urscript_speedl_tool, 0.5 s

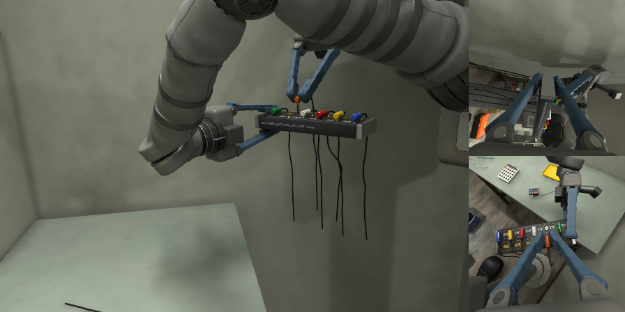R 122 106 786, -40 77 -50, -78 0 62, 9. L 70 159 813, 77 -3 64, -4 -100 -1, 24. Camera 417, -1 28 96, 100 5 0

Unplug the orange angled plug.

speedl(in_tool([0.000, 0.000, 0.000, 0.00, 0.00, 0.00]), a=5) # right
rq_move(244) # right
speedl(in_tool([0.000, 0.007, 0.000, 0.00, 0.00, 0.00]), a=5) # left
rq_move(255) # left
